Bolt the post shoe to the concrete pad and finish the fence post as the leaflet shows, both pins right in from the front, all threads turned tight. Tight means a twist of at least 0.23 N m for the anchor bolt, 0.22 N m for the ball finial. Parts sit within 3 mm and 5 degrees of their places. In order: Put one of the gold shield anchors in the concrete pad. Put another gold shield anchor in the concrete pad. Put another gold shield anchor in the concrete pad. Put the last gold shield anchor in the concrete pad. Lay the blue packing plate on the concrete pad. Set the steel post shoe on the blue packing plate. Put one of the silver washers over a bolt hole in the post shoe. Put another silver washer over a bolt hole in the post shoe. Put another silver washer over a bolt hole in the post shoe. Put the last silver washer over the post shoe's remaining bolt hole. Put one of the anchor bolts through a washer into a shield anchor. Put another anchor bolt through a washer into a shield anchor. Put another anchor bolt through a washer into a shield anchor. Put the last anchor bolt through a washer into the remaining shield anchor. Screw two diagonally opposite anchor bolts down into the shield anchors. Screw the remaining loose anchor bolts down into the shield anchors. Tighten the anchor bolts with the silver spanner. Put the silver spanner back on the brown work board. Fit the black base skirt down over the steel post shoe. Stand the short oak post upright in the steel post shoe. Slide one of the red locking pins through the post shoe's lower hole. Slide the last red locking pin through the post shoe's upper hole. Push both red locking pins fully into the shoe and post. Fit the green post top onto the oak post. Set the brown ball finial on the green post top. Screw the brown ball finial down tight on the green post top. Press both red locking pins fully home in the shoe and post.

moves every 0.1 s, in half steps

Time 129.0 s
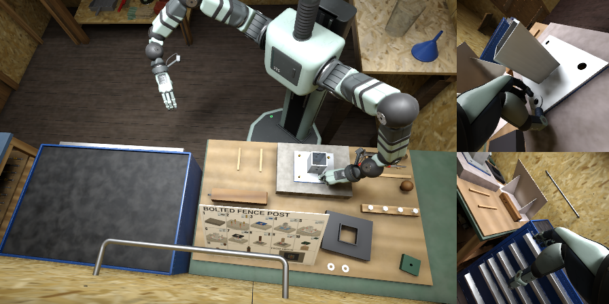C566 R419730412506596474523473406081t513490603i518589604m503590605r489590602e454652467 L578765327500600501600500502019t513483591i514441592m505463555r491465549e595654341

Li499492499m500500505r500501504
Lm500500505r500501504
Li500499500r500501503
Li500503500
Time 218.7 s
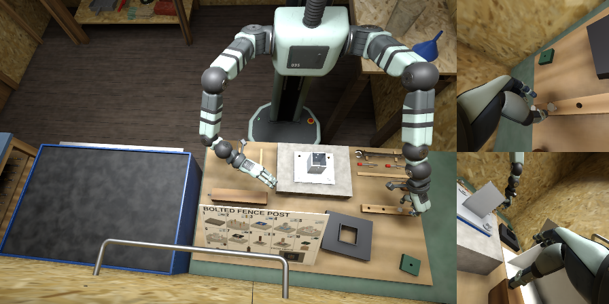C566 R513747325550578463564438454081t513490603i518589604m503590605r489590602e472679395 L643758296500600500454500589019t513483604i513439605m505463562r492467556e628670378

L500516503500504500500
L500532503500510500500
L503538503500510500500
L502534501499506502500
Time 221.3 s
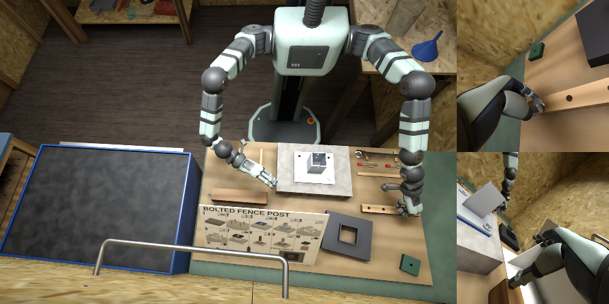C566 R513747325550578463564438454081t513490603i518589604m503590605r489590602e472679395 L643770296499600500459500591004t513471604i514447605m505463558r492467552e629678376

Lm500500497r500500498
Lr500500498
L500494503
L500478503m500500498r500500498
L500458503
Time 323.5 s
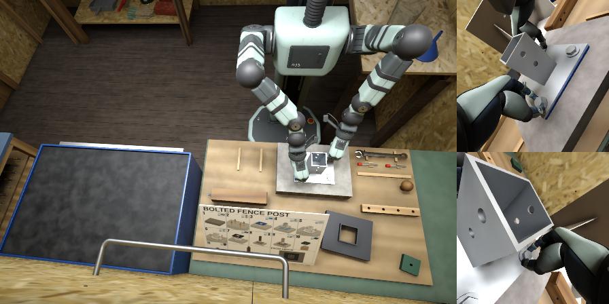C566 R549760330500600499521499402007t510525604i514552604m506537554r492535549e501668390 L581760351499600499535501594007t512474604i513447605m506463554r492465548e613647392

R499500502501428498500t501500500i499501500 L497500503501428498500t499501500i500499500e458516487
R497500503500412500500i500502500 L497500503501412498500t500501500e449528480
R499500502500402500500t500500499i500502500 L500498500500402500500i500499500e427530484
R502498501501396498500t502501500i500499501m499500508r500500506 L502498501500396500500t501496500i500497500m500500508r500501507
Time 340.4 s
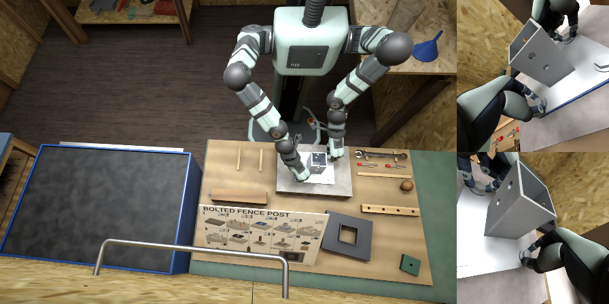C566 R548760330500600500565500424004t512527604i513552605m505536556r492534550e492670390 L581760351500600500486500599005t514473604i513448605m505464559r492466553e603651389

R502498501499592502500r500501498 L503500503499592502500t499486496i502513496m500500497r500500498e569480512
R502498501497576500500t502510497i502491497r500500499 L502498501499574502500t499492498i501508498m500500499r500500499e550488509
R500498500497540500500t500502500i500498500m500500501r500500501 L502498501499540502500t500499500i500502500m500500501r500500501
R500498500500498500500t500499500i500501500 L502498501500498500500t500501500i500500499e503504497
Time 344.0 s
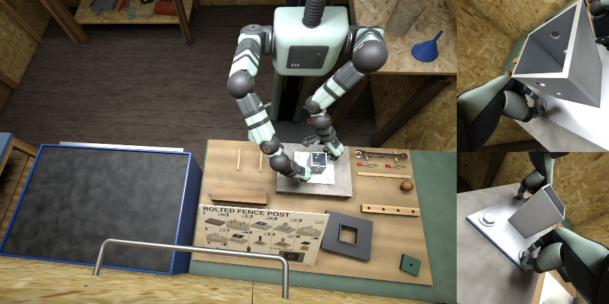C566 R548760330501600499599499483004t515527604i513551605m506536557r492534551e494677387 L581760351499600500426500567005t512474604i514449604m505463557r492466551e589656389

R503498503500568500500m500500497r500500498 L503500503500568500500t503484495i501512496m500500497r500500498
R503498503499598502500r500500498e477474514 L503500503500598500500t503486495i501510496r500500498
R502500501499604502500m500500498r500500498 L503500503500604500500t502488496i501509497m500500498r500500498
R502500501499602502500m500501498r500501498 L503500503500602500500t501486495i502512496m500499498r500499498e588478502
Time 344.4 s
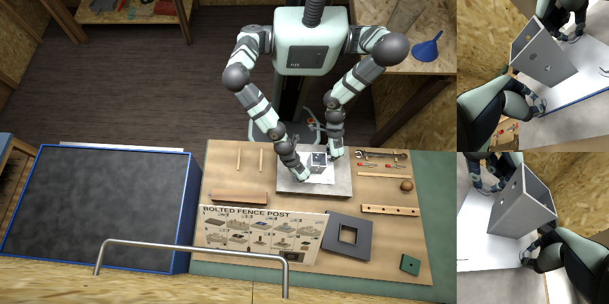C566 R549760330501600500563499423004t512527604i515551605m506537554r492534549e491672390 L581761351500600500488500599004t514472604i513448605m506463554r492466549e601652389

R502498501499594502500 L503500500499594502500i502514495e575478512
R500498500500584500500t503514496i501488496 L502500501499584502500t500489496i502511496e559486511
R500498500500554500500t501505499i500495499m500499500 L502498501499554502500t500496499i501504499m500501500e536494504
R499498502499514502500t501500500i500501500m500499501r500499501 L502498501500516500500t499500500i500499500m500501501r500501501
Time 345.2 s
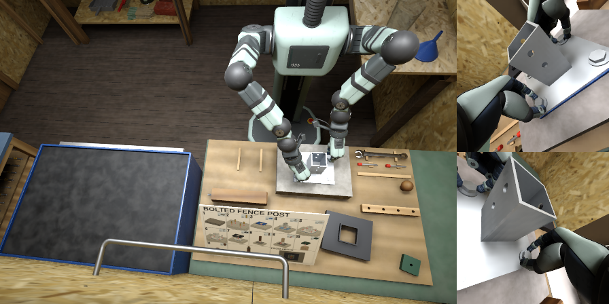C566 R549760330500600499564499423008t512524605i514554605m506537554r492534548e492670390 L581760351499600501487499599008t514475604i513445605m506463554r492466549e606650389

R502500501501396498500t501507498i499497499m500500508r500500507 L500500500500396500500t498501500m500500508r500501507
R502498501501392498500t502514496i500490497m500500506r500500505 L499500502498392499500t499495499i500502499e420534494
R502498501500406500500t502520494i501485495m500501501r500501501 L500498503498408499500t501488497i501509498m500500504r500500503
R502498501500450500500i502485495m500500497r500500498 L503500503500450500500t502483495i502514496m500500498r500500498
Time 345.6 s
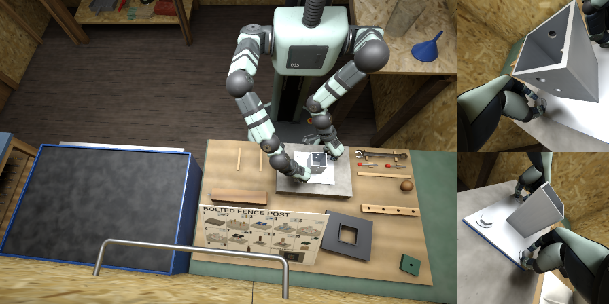C566 R548760330500600499599500484004t514528604i513552605m506537558r492534552e493677387 L581760351499600500426500567005t512474604i513448604m506464561r492466554e590656389

R503498503500504500500t500516495r500500498 L503500503500504500500t502484495i502513496
R505498504500558500500m500500497r500500498 L503500503500558500500t503483495m500500497r500500498
R503498503500594500500r500500498 L503500503500592500500m500500497r500500498
R503500503500604500500t500517494m500500497r500500498 L503500503500604500500r500500498
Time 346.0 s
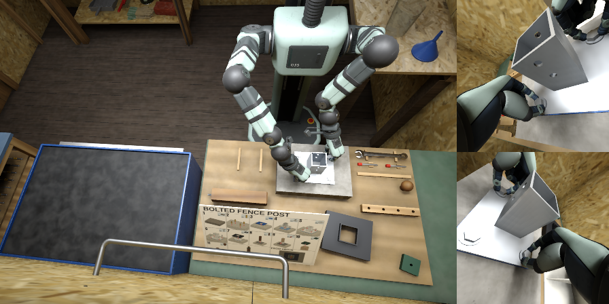C566 R548760330501600500580499439004t512527604i513552605m506537555r492534550e491673389 L581760351500600500464500593004t513472604i513448605m506464557r492467551e595653390

R502500501499602502500e515482505 L504500501500604500500t501485494i502513495m500500497r500500498e592478500
R502498501499594502500m500501498r500501498 L504500501500596500500e579478510
R500498500499588502500t502515495i502486495 L502500501499590502500t500487495i501512496r500500498e562484511
R500498500497562500500t501507498i501494498m499500500r499500500 L502498501499562502500t500494499i501505499r500500499e540492506
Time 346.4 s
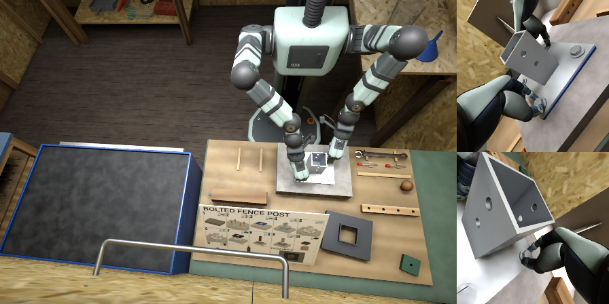C566 R549760330500600499524499403005t511527604i513552605m506538553r492535548e498669389 L581760351500600500532500595004t514472604i513448605m506464554r492467549e611648391

Rt500499500i500501500m500499501r500499501 Lt500500501i501500500m500500501r500500501
R500498500500478500500 L500500500500480500500t499501500e491506495
R499500502503438500500i500501500 L499502502501440498500i500500499e468514488
R497500503503418500500t501500500i500501500 L497500503501418498500t499501500i499499500e450524481
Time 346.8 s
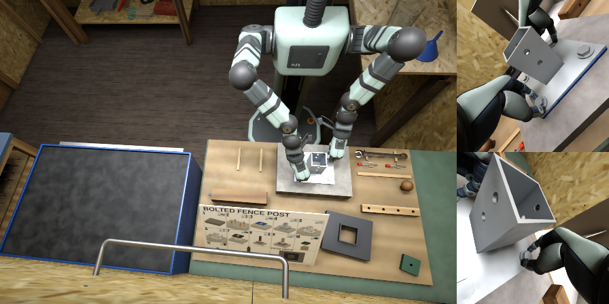C566 R549760330500600500546500411008t511525604i513553605m506537554r492534549e495670390 L582761351500600500508500600007t513474604i514446605m506464555r492467550e610649390

R499500502501404498500t500499500i500502500 L497498500500406500500i500499500e424526487
R502500501500396497500t501501500i499500500m499500509r500500507 L499498502500398500500t500497499m499500507r500500505
R499498502498394499500i500497501 L499500502498394499500t501490497i501506498m500500505r500500504
R499498502500400500500t500502500 L499500502498400499500t502483495i501512496m500499501r500499500
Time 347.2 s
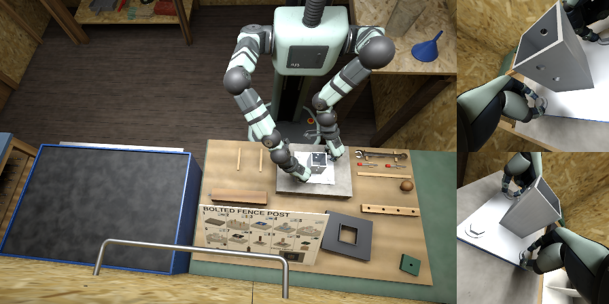C566 R548760330500600499595499469008t512524605i513554606m505536561r492534555e491674389 L581761351499600500437500577006t511474604i514447604m505464560r492467554e593654390

R502498501500440500500i500495500 L500498500500440500500t503483494i501513496m500500497r500500498
R503500503500492500500t501507498i501494497m500500499 L501498498500492500500r500500498
R502500504500548500500t502514496i502488495m500500497r500500497 L501498498500548500500t506484495m500500497r500500498
R500500503500588500500t502519494i503485494 L500498500500588500500i502510497r500500498e552476500
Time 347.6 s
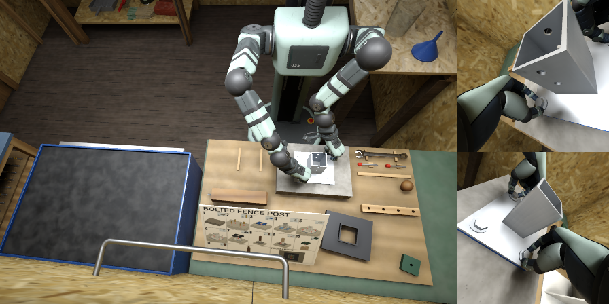C566 R549760330500600499595500469005t512526604i513551605m505537561r492534555e492675388 L582761351500600500436499577004t509473604i513449604m505464557r492466551e591655390

R500498503500604500500t503517494m500500497 L500498500499604502500m500500497r500500498
R500498503500606500500t504517494m500500497r500500498e509480505 L498500499499606502500t504483495i502512496m500500498r500499498e591478499
R503500503499598502500i501484494r500500498 L497500500499598502500e577478509
R502498501497592500500i501485494m500500497r500500498 L496498502499592502500e563482512
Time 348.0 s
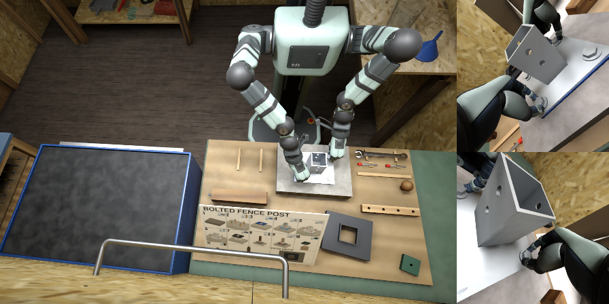C566 R549760330500600500540500408004t511527604i513551605m505537557r492534551e494670390 L582761351500600500515500599003t511471604i513448604m506463554r492465549e608649390

R502498501497568500500t503508498i501492498m500500499r500500499 L497498500499568502500t501492498i501507498e544492507
R502498501500532500500t500501500i501500500m500500501r500500501 L496498502499532502500t500501500i500501500r500501501
R500498503500488500500t500500499i501501500 L496498502500488500500t500501500i501500500e494504498
R499500502500446500500t501500500i501501500 L497500503503446500500t500501500i500499500e468510491
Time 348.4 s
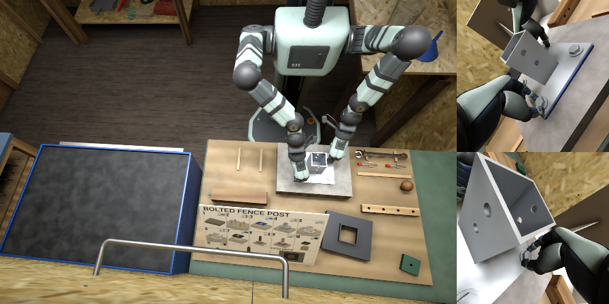C566 R549760330500600499530500405007t510525604i514552605m505537558r492534552e499669389 L582761351499600500526500597006t510474604i513447605m506463554r492466549e613648391

R497498503501422498500t501500500i501501500m500500501 L496500505501422498500t501501500e452522482
R497498503501408498500i500502500 L496498502500406500500i500499500e429526484
R499500502501398498500t502502500i498499500m500500505r500500504 L500498500500396500500t503497500m500500509r500500506
R500498500500394500500t502509498i499492498m500500503r500500502 L502500501498394499500t503490498i501506499m500500507r500500505
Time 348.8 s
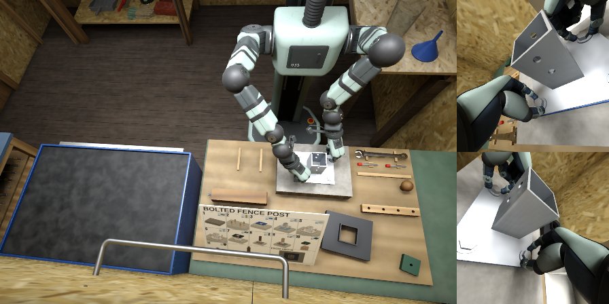C566 R548760330500600500585500448008t512524605i513554605m505536561r492534554e490672390 L581761351499600501457499590007t511474605i513446605m506464558r492467553e598652389

R502498501498398499500t502516495i501486495m500500499r500500499 L502498501498396499500t503484495i502513496m500499503r500499501
R502498501501434498500t502518494i503484494 L502498501498430499500t504482494i502515495m500500497r500500498
R502498501500482500500m500500497r500500498 L502498501498478499500
R503500503500538500500t500516495i502485495m500500497r500500498 L504498501498536499500t505483494m500500497r500500498
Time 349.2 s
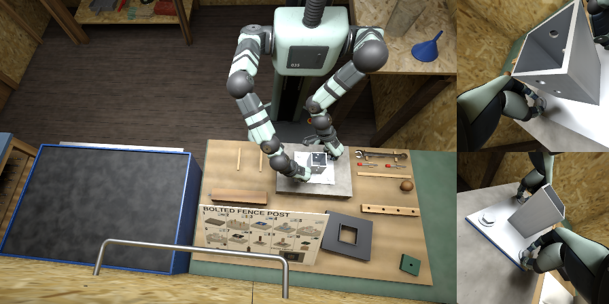C566 R548760330500600499598500480005t513527604i514551605m505537558r492534552e494677387 L581761351499600500429499570004t510473604i514448605m506464557r492466552e589656389

R503498503500584500500r500500498 L504498501498582499500m500500497r500500498e547478501
R503498503500604500500m500500497r500500498 L503498500500602500500r500500498
R502500501499606502500e505480507 L503500500500604500500e592478498
R500500500499596502500i503485494m500500498r500500498 L502500501499598502500t501483494m500499498r500499498e580478506
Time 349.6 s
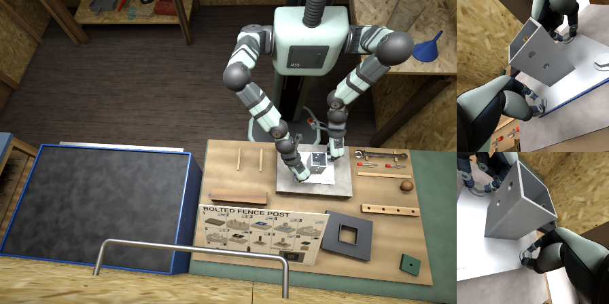C566 R549760330500600500557499418005t511527604i513551605m505537555r492534550e491671390 L581761351500600500495499600004t514472604i513448605m506464555r492466550e603651389

R500500500499590502500 L502500501499590502500e563480512
R500500500499574502500t502510497i501491497 L500500500497574500500t499490497i501509497m500500499r500500499e546490508
R500500500497540500500t500502500i499499500m500500501r500500501 L500500500499540502500t500498500i500502500m500501501r500501501
R499502502500496500500t501500500i499501500 L499502502500498500500t500501500i500499500e500504494
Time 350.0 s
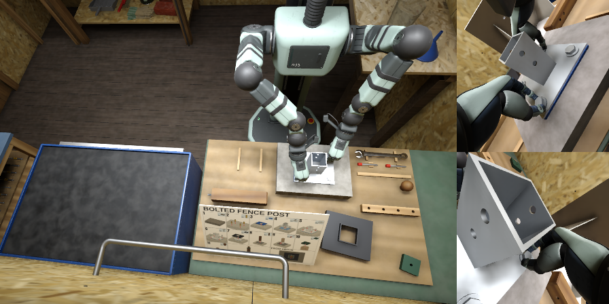C566 R549760330500600499519499402006t510525605i513552605m505537555r492534549e500670389 L582761351499600499536501593005t514473605i513447605m506464554r492466549e614648391

R499504502503452500500t501500500 L499504502501454498500e471510491
R496504502501424498500i500501500 L499504502503424500500t499501500i500499500e453522484
R496502502500410500500t501499500i500501500 L499502502501408498500e432528484
R500502500500402500500t501501500m500500504r500500504 L499502502501400498500i500499500m500500505r500500504
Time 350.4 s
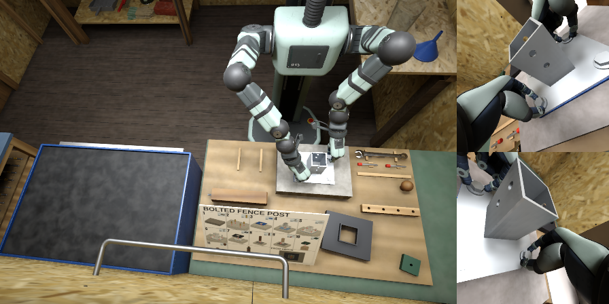C566 R549760330500600499570500429008t512524605i513554605m505537555r492534550e491671390 L582761351499600501480499598007t511475604i513445605m506464555r492466550e605651389

R502500501501394498500t501507499i500495499m500500507r500500506 L499502502500394500500t502493498i501506498m500500507r500500505
R499500502501392498500t501514496i501489497m500500504r500500503 L499500502498392499500t503486496i502512497m500499503r500499502
R498500499498422499500t501519493i503484494m500501498r500501498 L499500502498422499500t503482494i502515495m500499498r500499498
Rt499518494m500500497r500500498 L500502500498468499500m500500497
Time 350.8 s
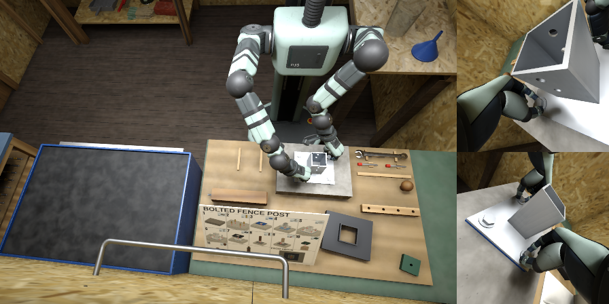C566 R548760330501600499599499484004t517527604i514551605m505537558r492534552e493677387 L581761351499600500426499567004t509473604i513449604m506463558r492466552e590656389

R503502500500526500500m500500497r500500498 L502502501498524499500t506484495m500500497r500500498
R503502500500576500500t496516494m500500497r500500498 L502502501500574500500m500500497r500500498e538482499
R500502500500602500500t498517494i501486495 L502502501500598500500r500500498
R500502497499606502500 L503502500500604500500
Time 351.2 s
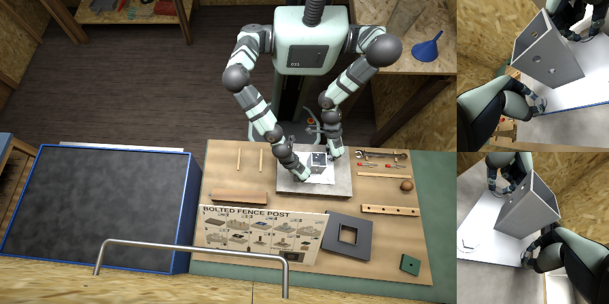C566 R549760331501600499575499434004t512528604i515551605m505537555r492534550e490673389 L581761351500600500472500596004t513472604i513448604m506463554r492466549e597653389

R498502496499600502500t502515495i500487496m500500498r500500498e526484501 L500502500500600500500t501484494m500499498r500499498e585478505
R497502497499594502500t503516494i501486495 L500504500499592502500e566480512
R494502498500582500500t503517494m500501498r500501498 L499502502497582500500e550488509
R494502498499548502500 L499500502498550499500
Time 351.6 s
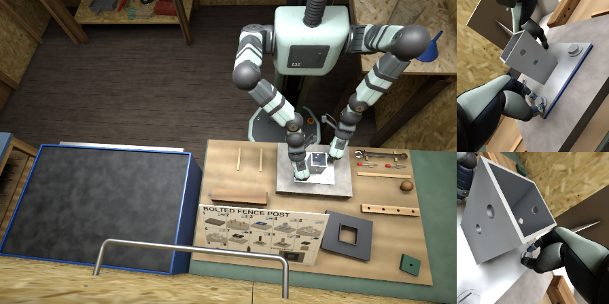C566 R550760330501600499521499402004t512527604i514551605m505538553r492535548e498670389 L582761351499600499535501594004t514472604i513447604m506462553r492465548e612648391

R493500499499516502500 L497500500500516500500t499486495i503514495r500499499
R493500499t504517494r499501499
hold
Rt503514496i501489496 Lt499488496i501512496
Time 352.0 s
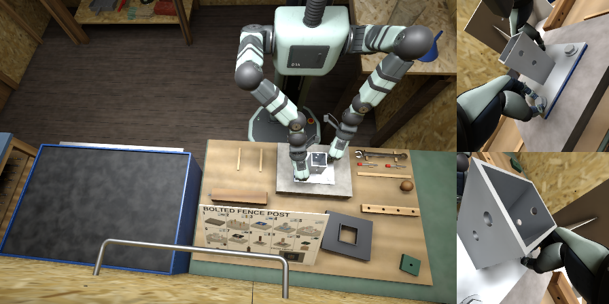C566 R549760330501600499518499402005t512527604i514551605m505538553r491536547e500670389 L582761351499600499538501593004t512472604i514448605m506462553r492464547e614648391

Rt501505499i500496499r501500500 L499502502t501496499i500505499
R493502499502494501500t499500500i500501500r501499501 L499502502501494498500t501500500i499500500
R494502500502466501500t500499500 L499502502501466498500t501501500i500499500e471504496
R494502500500434500500i500501500 L499504502501434498500t501501500i500499500e457514489
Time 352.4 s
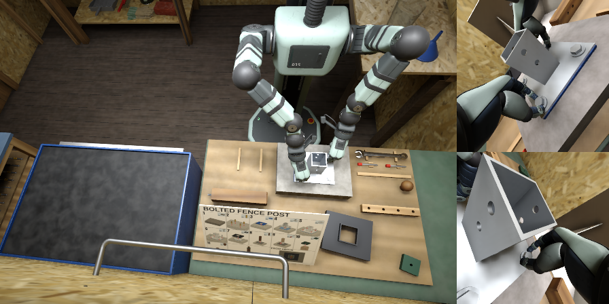C566 R549760330500600499535499406007t513525605i514552605m505538553r492535548e498670389 L582761351499600500521500598007t512473604i513446605m506462553r492464547e612648391

R496502502501414498500t499499500i500501500 L497502503501414498500t501501500i500499500e449528480
R496502502501402498500t498498500i500503500 L496500502500402500500e429534481
R497502500500394500500t498501500i499499501m500499510r500499508 L497500500500396500500t502497500i500503500m499501509r500503509
R499500502500390500500t499503499i499500500 L499500502498392499500t502489498i501509498m499501507r500502507
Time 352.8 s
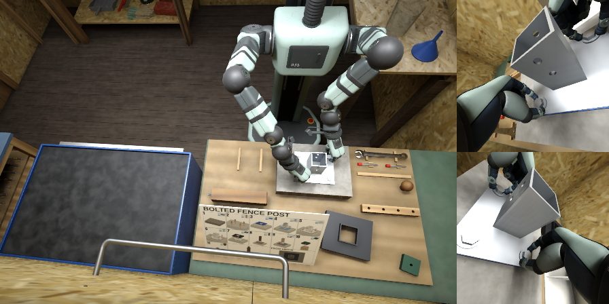C566 R549760330500600500583500445009t513523605i513554605m505537555r492535550e491673389 L581761351499600501459499591009t511476604i513446605m506463555r492465549e598654388

R500500503498406499500t500509498i501493498m500499506r500499505 L500500503498406499500t503482494i502514495m500500503r500500502
R500500503500448497500t500509498m500500499r499500499 L502500501500450500500i502513495m500500497r500500498
R503500503500500500500t499510498i501491498 L504502501500502500500t505484494i502513495r500500498
R505500504500556500500t499510497i501490497m500500497r500500498 L503500503498556499500t505484495m500500497r500500498
